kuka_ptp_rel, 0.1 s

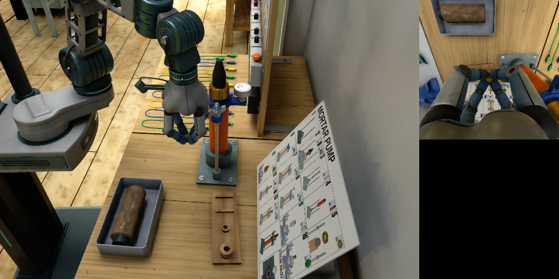R joints -34 74 14 93 1 73 -80, 490 -159 241, 0 -1 -100, 78 63 0, 10, tips 0 -15 156, 15 0 156, 0 13 157, -13 0 157. Torso joints 575. Base. Camera 542 -793 794, 0 74 -67, 100 -1 -1

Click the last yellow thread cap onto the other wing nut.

PTP_REL {A1 -0.71, A2 -1.47, A3 1.26, A4 -5.52, A5 0.37, A6 4.23, A7 1.81}
GRIP(0.0)
SET_torso({t1 -1.0})
